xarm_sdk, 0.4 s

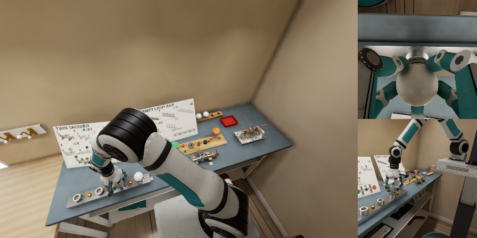R 391 412 91, 0 0 -100, 80 61 0, 45, tips 0 -31 146, 29 -9 145, 18 24 146, -18 25 146, -29 -9 146. Base. Camera 19 167 910, 66 -21 -72, -30 -95 0
arm.set_servo_cartesian([390.9, 412.1, 90.7, -179.9, -0.2, 127.3])
arm.set_gripper_position(243)
arm.move_thumb(0.0, -31.0, 145.7)
arm.move_index(29.2, -9.4, 145.5)
arm.move_middle(18.3, 24.3, 146.0)
arm.move_ring(-17.8, 24.7, 145.6)
arm.move_little(-29.3, -9.3, 145.8)
base.move(0.0, 0.0, 0.0)

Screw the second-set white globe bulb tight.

arm.set_servo_cartesian([390.5, 411.6, 91.4, -179.8, -0.1, 78.0])
arm.set_gripper_position(164)
arm.move_thumb(0.0, -22.0, 141.8)
arm.move_index(17.2, -5.7, 140.5)
arm.move_middle(8.9, 13.3, 140.0)
arm.move_ring(-11.4, 13.0, 140.5)
arm.move_little(-14.8, -5.5, 139.1)
base.move(-0.2, -0.1, 0.0)
